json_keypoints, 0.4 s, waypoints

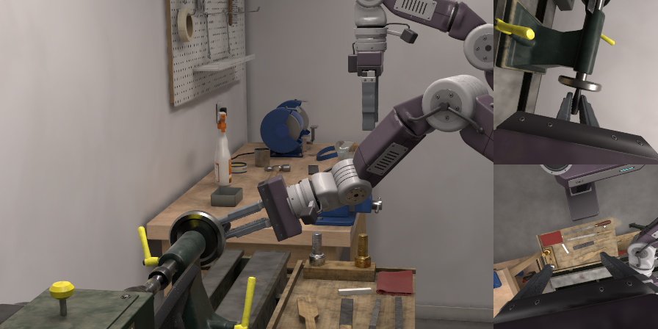R 428 -196 411, 0 0 -100, 0 100 0, 110. L 693 42 235, 93 14 -34, 35 0 94, 17. Camera 334 1461 646, 21 -96 -19, -98 -21 -2
{"right": {"points": [428.3, -196.5, 530.5, 427.9, -261.4, 410.5, 428.0, -131.4, 410.6]}, "left": {"points": [582.0, 25.2, 276.0, 699.8, 42.0, 252.1, 687.0, 42.1, 217.5]}}

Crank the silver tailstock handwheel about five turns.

{"right": {"points": [426.7, -196.1, 531.0, 426.6, -261.1, 411.0, 426.6, -131.1, 411.0]}, "left": {"points": [584.6, 24.9, 289.1, 701.9, 41.8, 263.9, 690.6, 41.9, 233.0]}}
